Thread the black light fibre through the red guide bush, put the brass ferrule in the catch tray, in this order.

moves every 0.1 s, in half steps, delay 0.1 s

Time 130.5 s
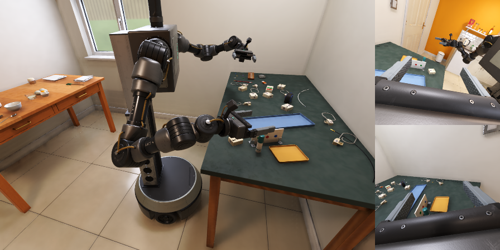C534 R564587376595507531532497405110e445612364 L585569521487507401402485512110e533576613

hold
B500500498
B501500492
B502500483
B504500473
R500502497 L502500496 B505500466
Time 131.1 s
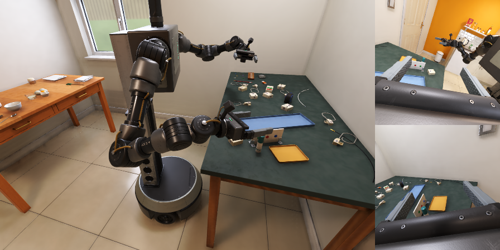C534 R560587373596507528529497404110e442612364 L586569517484507402402485515110e537576611

B506500458
R499500499 L500500497 B506500451
B507500444
R496500499 B508499437
B510499431
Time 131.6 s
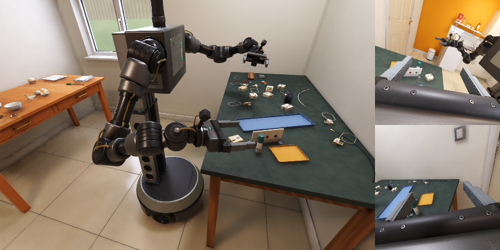C534 R542587355599507511511497401110e425612366 L593569492467507406406485532110e558576595

B510499427
R501500498 B510499424
L498500499 B511499420
B511499419
R498500499 B511499416
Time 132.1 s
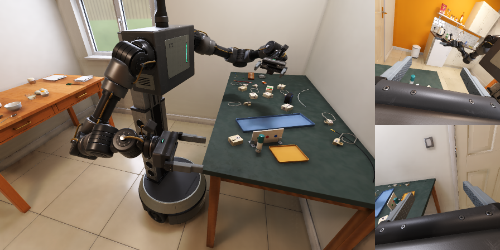C534 R506587333598507483483497401110e398612377 L594569451442507419419485556110e589576560

B511499416
B512499414
B512499417
B511499418
B510499423
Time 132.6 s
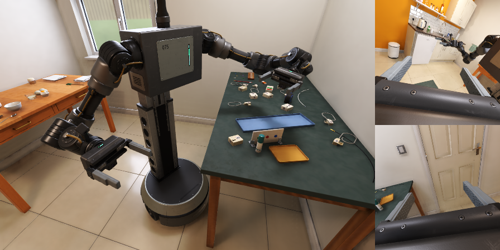C534 R466587323590507456457497410110e372612397 L583569411422507438438485577110e610576513

B510499425
B509499432
B509499436
R502500500 B508499442
B507499449
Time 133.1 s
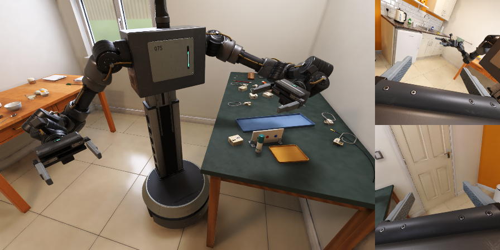C534 R424587324574507433433497426110e356612420 L561569375407507463462485591110e616576469

R502498500 L502498502 B506500456
B505500464
R502498501 B503500472
B502500480
R502500501 L501500504 B501500489
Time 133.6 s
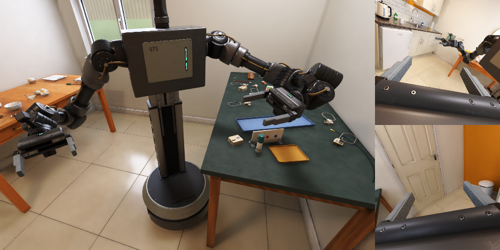C534 R404587329564507423423497436110e350612435 L547569361403507476475485596110e614576443

L503500503
R502500499
hold
hold
hold
E506500
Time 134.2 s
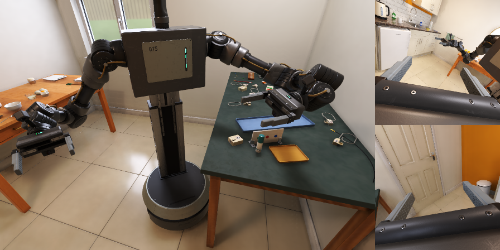C534 R403587329563507422422497437110e349612437 L546569360403507477476485596110e614576440

E524501
E554503
E588505
E618507
E640508
